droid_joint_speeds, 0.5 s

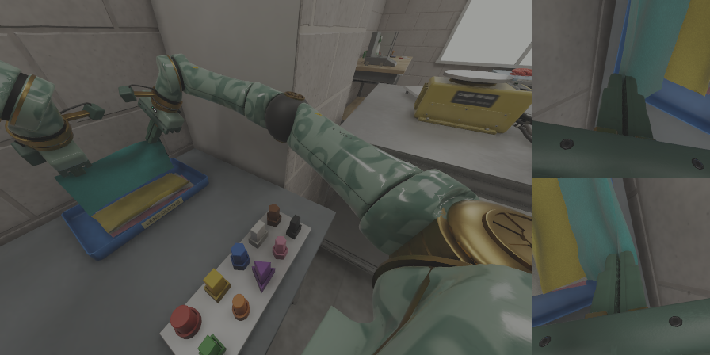R joints 112 22 -81 47 -103 78 -105, 782 -158 174, 44 43 -79, 83 14 54, 2. L joints 125 -4 -111 46 -113 83 -54, 749 18 170, 53 8 -85, -84 -13 -53, 2. Torso joints 176. Base. Camera 205 -64 417, 55 -54 -64, -70 -71 0

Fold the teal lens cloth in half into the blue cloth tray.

[-0.01, 0.01, 0.00, 0.00, 0.01, 0.00, -0.01, 1.00, -0.01, -0.03, 0.00, -0.04, 0.00, 0.01, -0.01, 1.00, 0.000, 0.000, 0.000, 0.000]
